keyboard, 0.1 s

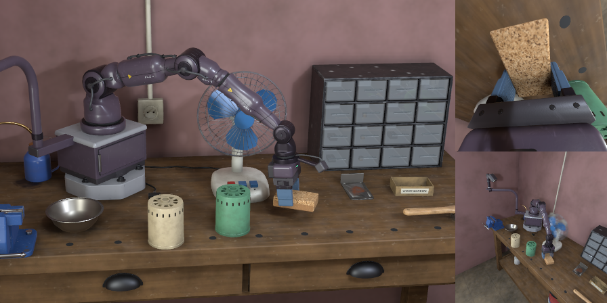R 175 855 1838, 11 99 -3, -30 0 -95, 61. Camera 923, 1 37 93, 100 -1 0

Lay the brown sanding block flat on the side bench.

> d3 f6 w1 q1 x10
